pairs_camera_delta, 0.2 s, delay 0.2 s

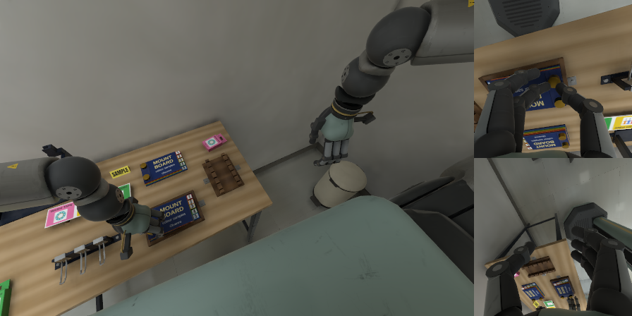R 245 -25 537, 0 57 82, 20 81 -56, 60, tips 0 -39 145, 23 38 146, 0 38 146, -23 38 146. L -277 222 561, 0 57 82, -99 13 -9, 7, tips 0 13 145, 23 -29 147, 0 -12 147, -23 -29 146. Base. Head -22 55. Camera 655, 0 -57 -82

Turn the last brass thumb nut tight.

R: position x=+0 y=+0 z=-1 grip=+1 thumb thumb_x=+0 thumb_y=+0 thumb_z=+0 index index_x=+0 index_y=+0 index_z=+0 middle middle_x=+0 middle_y=+0 middle_z=+0 ring ring_x=+0 ring_y=+1 ring_z=+0 | L: position x=+1 y=-1 z=+0 rotation rx=-0.2 ry=-28.9 rz=-41.9 grip=-1 thumb thumb_x=+0 thumb_y=+0 thumb_z=+0 index index_x=+0 index_y=-1 index_z=+0 middle middle_x=+0 middle_y=+1 middle_z=+0 ring ring_x=+0 ring_y=+0 ring_z=+0 | base forward=+0 left=+0 turn_left=+0.0
